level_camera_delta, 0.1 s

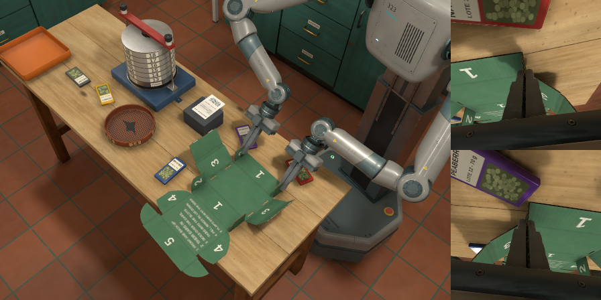R 101 1381 1024, -46 79 -41, 66 0 -75, 2. L 238 1382 865, -46 79 -40, 66 0 -76, 2. Base. Camera 1420, 2 80 59, 100 -2 0

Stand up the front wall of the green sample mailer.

R501500498501499499499 L499499499501500498498 B500500500
